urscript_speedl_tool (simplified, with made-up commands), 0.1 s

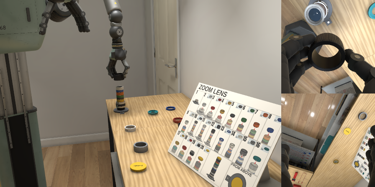R -256 14 1001, 0 100 0, 77 0 64, 126, tips 0 -75 145, 23 74 147, 0 74 147, -23 74 147. L -132 286 1598, 0 100 0, 88 0 -48, 52, tips 0 34 145, 23 -28 146, 0 -36 147, -23 -29 146. Base. Camera 1363, -1 24 97, 100 5 0

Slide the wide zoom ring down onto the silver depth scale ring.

right: speedl(in_tool([0.000, 0.000, 0.000, 0.00, 0.00, 0.00]), a=5)
right: rq_move(0)
right: set_thumb([0.000, 0.000, 0.000])
right: set_index([0.000, 0.000, 0.000])
right: set_middle([0.000, 0.000, 0.000])
right: set_ring([0.000, 0.000, 0.000])
left: speedl(in_tool([0.049, -0.092, 0.045, 0.00, 0.00, 0.00]), a=5)
left: rq_move(179)
left: set_thumb([0.000, 0.000, 0.000])
left: set_index([0.000, 0.000, 0.000])
left: set_middle([0.000, 0.000, 0.000])
left: set_ring([0.000, 0.000, 0.000])
set_base([0.000, 0.000, 0.00])
